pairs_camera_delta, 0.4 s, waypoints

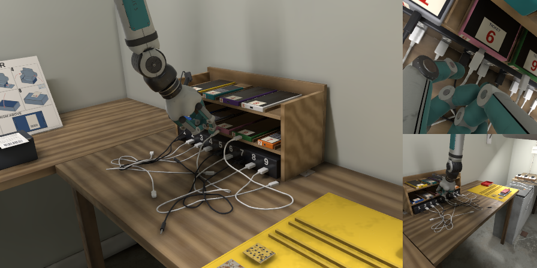R 9 -12 1084, 54 65 54, 32 43 -84, 21, tips 0 -24 146, -21 7 90, 12 16 147, 12 1 116, 10 -10 115. Base. Camera 459, -7 -94 -34

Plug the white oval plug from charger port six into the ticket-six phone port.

position x=+11 y=+13 z=+17 rotation rx=-0.5 ry=+4.5 rz=-0.2 grip=-2 thumb thumb_x=+0 thumb_y=+1 thumb_z=-1 index index_x=+1 index_y=-1 index_z=+3 middle middle_x=+0 middle_y=+0 middle_z=+0 ring ring_x=-1 ring_y=-4 ring_z=-4 little little_x=+2 little_y=+4 little_z=-4 | base forward=+0 left=+0 turn_left=+0.0
